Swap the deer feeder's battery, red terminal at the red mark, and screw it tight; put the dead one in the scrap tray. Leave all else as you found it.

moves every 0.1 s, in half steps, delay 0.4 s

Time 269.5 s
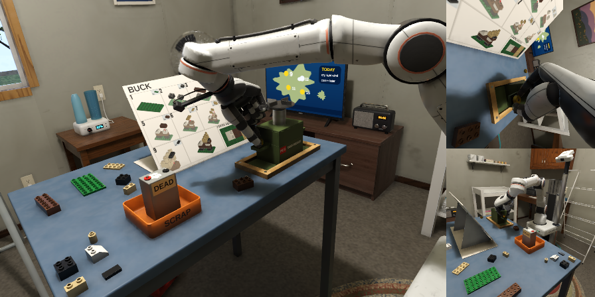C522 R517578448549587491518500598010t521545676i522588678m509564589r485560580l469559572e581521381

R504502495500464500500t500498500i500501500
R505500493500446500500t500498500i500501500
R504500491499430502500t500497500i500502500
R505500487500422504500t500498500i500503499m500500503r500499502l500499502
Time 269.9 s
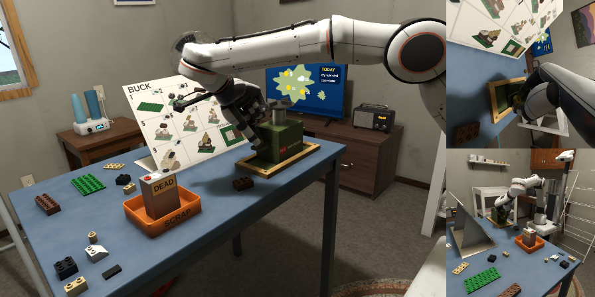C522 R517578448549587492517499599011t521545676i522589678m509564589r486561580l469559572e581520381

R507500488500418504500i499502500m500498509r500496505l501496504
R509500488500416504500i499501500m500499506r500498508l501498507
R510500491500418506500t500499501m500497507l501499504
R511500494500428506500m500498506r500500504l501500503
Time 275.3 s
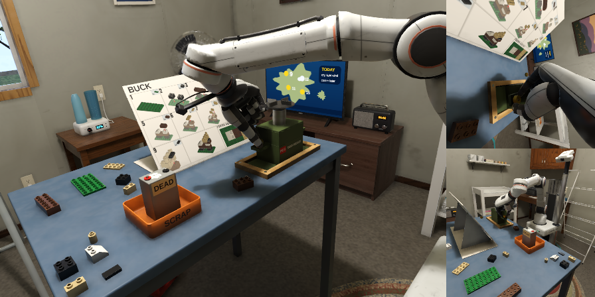C522 R517578448551586498503500600012t521544676i522590678m510564589r486560580l469559572e585517378

R511500489500416506500m499498509r500499505l500498504
R511498494500428506500m500499505r500498509l501498507
R510498497500444506500m500497507l500500505
R508500497499454504500m500498506r500499507l500500504
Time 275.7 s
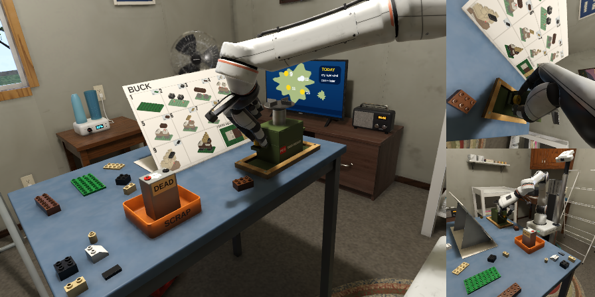C522 R518578447547586521457501590017t521541676i522592678m510564589r486560580l469559572e606507370

R510502497499456504500r499500503l500500502
R509500499499454504500m500501503r500500502l501500502
R508500501499458504500m500501502r500500501l501500502
R506498502499462502500m500501502
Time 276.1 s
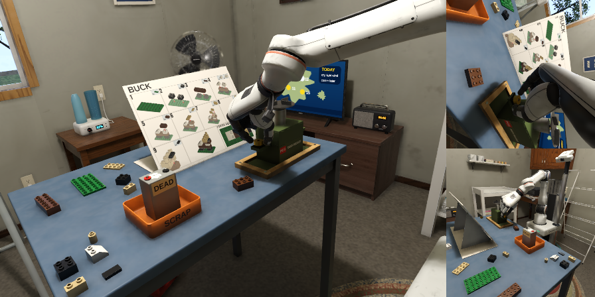C522 R518578447526586544413501550016t521540676i522594679m509562598r486558590l469557580e625504363

R507502503499464502500l500499501
R507500503499466502500l500499501
R506500502499474502500
Rl501499501
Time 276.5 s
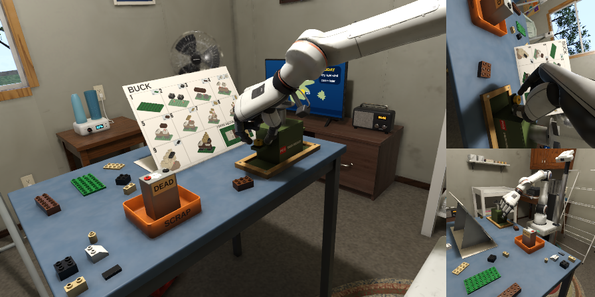C522 R518578446510586549402501519016t521540676i522594678m509561604r486557593l469557583e632504359

R502502501497496501500
hold
hold
hold
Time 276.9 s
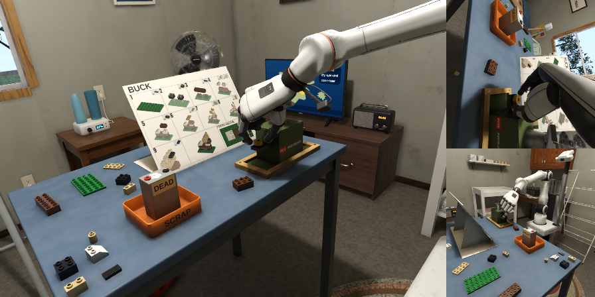C522 R519578446498586551400500495016t521540676i522594678m509561605r486557594l469556584e634504358

R500502500500502500500t500504500i500494499
hold
R500502500500502500500t500504500i500495500
R502500501500504500500t500499500i499501500
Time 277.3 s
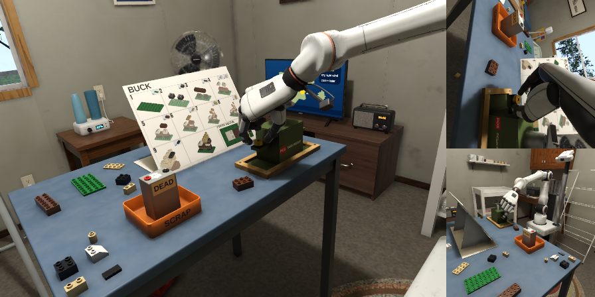C522 R519578447496587550400500493016t521540676i522594678m509561605r486557594l470555585e633504358

R502500501500506500500t500504499i500496499m499500499r500500499l500500499
R502502501500508500500t501510497i501490497m500500496r500500496l501500496
R500502500500518500500t501513497i502486496m500500495
R498502499500528500500t501512497m500500495r500500496l501501496
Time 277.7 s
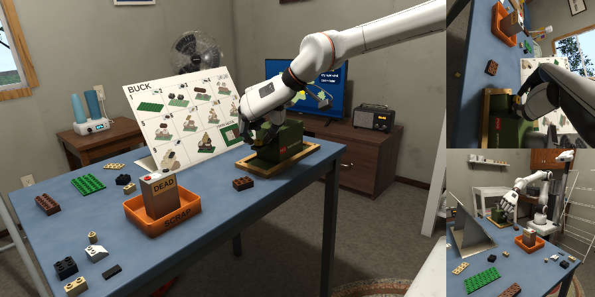C522 R518578446497587550400500494011t521543676i522589678m509561605r486557594l470555585e633504358

R496502499500534500500t502512497i502486496m500500495r500500496l501501496
R496502499500536500500m500500496r500500496
R496502499502540501500m500500496r500501496l500501497
R497502501503544499500m500500496r499501496l500501497
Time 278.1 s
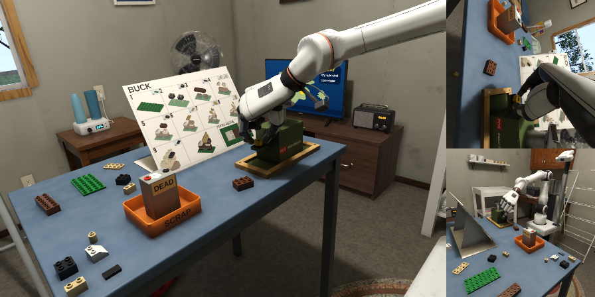C522 R519578447501587549400500502008t521546676i522588678m509562601r486557590l470555581e633504358

R497502501501544498500m500500496r499501496l500501497
R497502501500542500500m500500496r499501496l500501497
R497502503500552500500
R496502505501568498500m500502498r500502498l500501499
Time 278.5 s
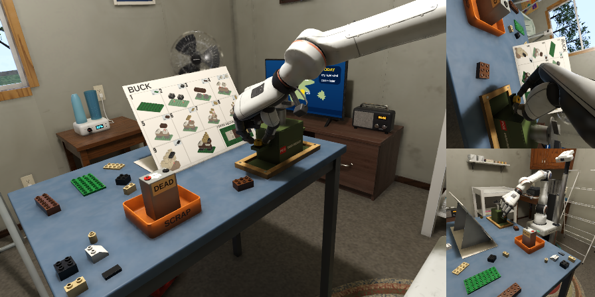C522 R518578447512587547403500525008t520545676i522587678m509562596r486557586l471556577e631504360

R495504507501580496500
R495504507501584496500
R497502507501582498500t503513496m500500499r499502499
R499502508499580497500
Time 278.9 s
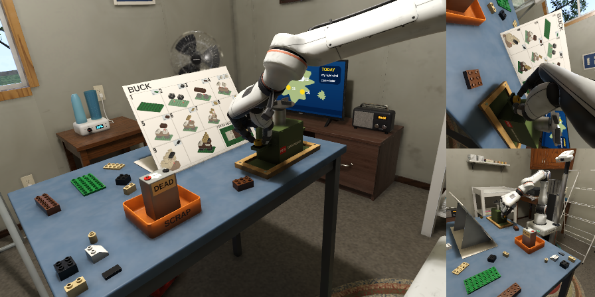C522 R518578447529587539420500560008t521545676i522587678m510562591r486558581l469558573e622504364

R501504509500576496500
R501504509500570496500
R502504505498548495500
R502504501497522497500
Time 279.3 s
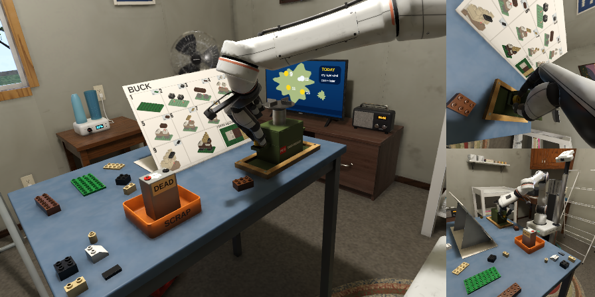C522 R518578447545587520461499592009t521545676i522587678m510564590r486560580l469559573e600509372

hold
hold
Rt503512497i502488497
R503502497500496500500t502506499i501494499
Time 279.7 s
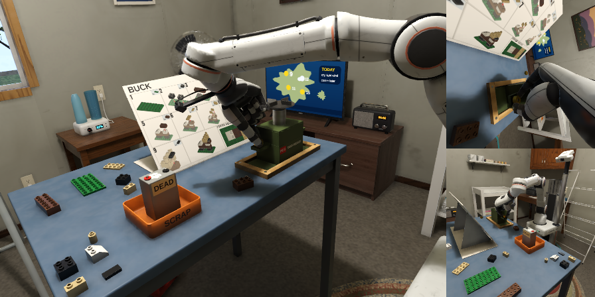C522 R517578448548587493516500599009t521545676i522587677m510564589r485561580l469559573e582520380

R503502497500490500500t500499500i500500499
R504502495500474500500i500501500
R503502493500458500500t500498500i500501500
R504500491500438500500t500498500i500501500
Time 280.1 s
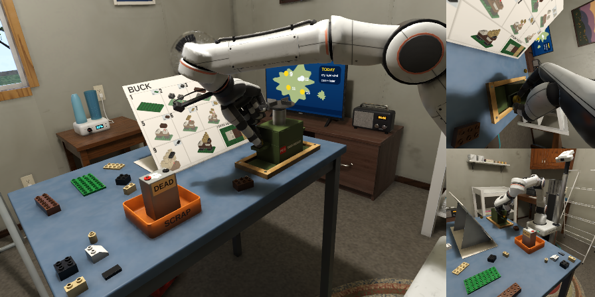C522 R517578448549587491518500598009t521545676i522587678m510564589r485561580l469559573e581521381

R504500489499426502500i500501500
R507500488500422504500
R509500488500418504500
R511500489500414504500i500501500m500500503r500499502l500499502
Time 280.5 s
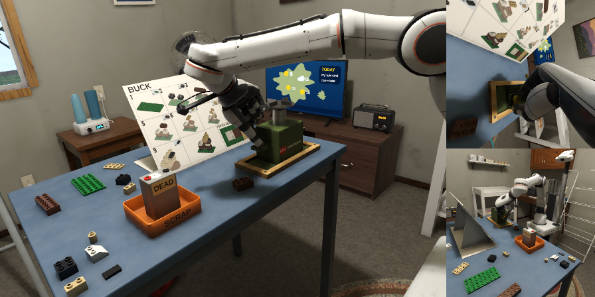C522 R517578448550586498504500600012t521544676i522590678m510564589r485561580l469559573e587516378

R510500491500418506500t500499500r500500504l501498505
R511498494500434506500m500496506r501499505l500498505
R510500497500448506500m500497506r501500504l500499505
R507500498499454504500i499500500m500498505r500499503l501498503
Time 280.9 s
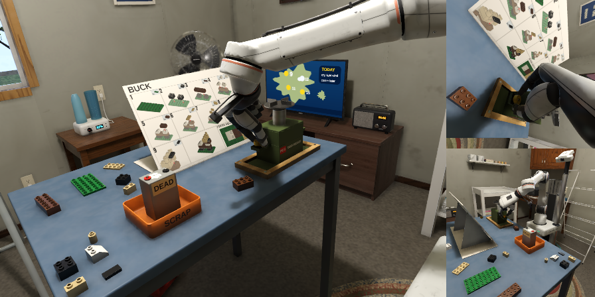C522 R518578447544586527446501584014t521542676i522591678m510564589r485561580l469559573e608507369

R507500498499456504500t500499501m499500503r499499503l502499504
R509500499499456504500i500501500m499500503r499500503l501499503
R510500502499460502500m500500503r500500503
R507500503499464502500m500500503r500500503l500500502
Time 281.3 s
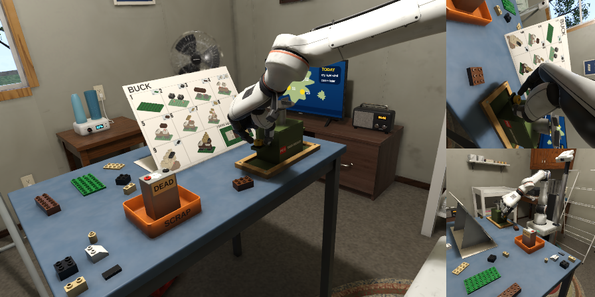C522 R518579446525586545412501547014t521541676i522592678m510560595r486560585l469557578e626504363

R506500502499464502500t501500500m500500503l501500502
R506500502499466502500m500500503r500499502
R504500501499480502500m500501503r500499502
hold
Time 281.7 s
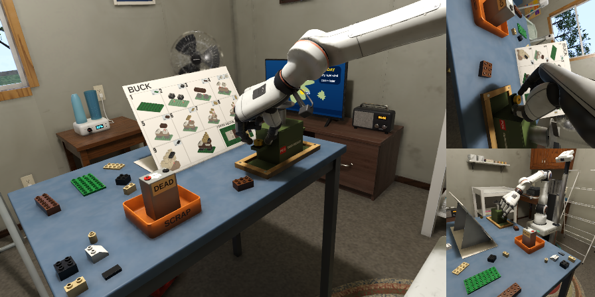C522 R519579446509586550401501517016t521540677i522594678m509560599r486559589l469555582e633504359

R502502501497498501500m499501502r500499502
Rm499501502
Rm500501502
Rt500503500i500498500m500501501
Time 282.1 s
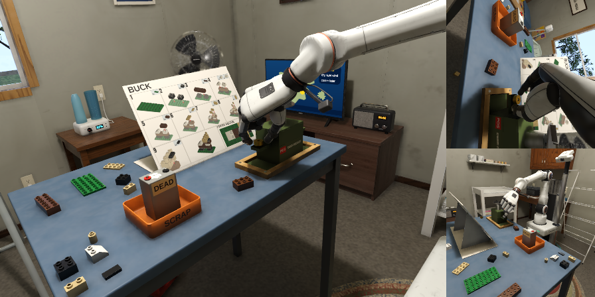C522 R519578446497586551400500494016t521540677i522594678m509560603r486558592l470555584e634504358

R502502501500502500500t500506500i500495500
Ri500495500
R500502500500502500500t500505500i500494500
R500502500500504500500t500503499i500497499
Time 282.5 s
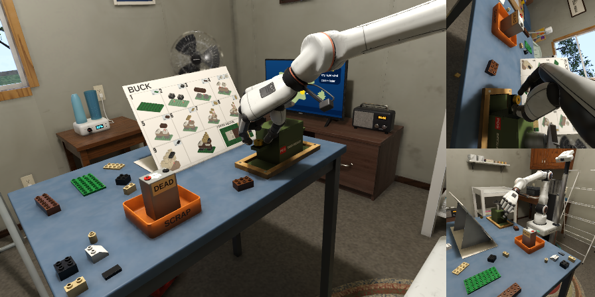C522 R519578446496587550400500493016t521540677i522594678m509561605r486557594l470555584e633504358

R500502500500504500500t501509497i501492497m500500498r500500497l500501498
R500502500500506500500t501515496i502487496m500500495r500500496l501500496
R500502500500516500500t501516495i502486496r500500496l501501496
R498502499500528500500i502486496m500500495r500500496l501501496
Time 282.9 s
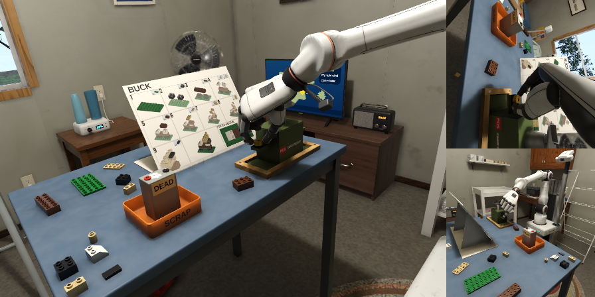C522 R519578446497587550400500494011t521544677i522590679m509561605r486557594l470555584e633504358

R496502499500534500500m500500496r500500496l501501496
R496502499500538500500m500500496r500501496
R496500499500540500500t503515496m500500496r500501496l500501497
R496502500503542499500t504515496m500500496r500501496l500501497
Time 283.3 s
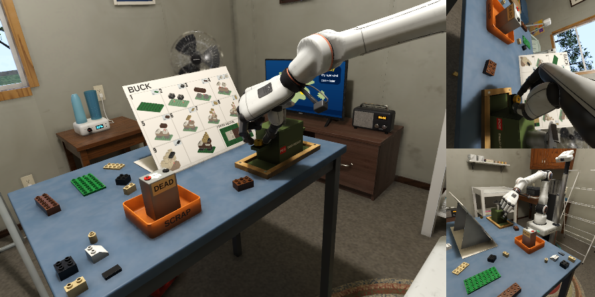C522 R519579447502587549400500504008t521546676i522589678m509562601r486557589l470556580e633504358

R496502500503544499500m500500496r500501496l500501497
R497500501501544498500m500500496
R497502503501550498500m500501497r499502498l500501498
R496502505501566498500
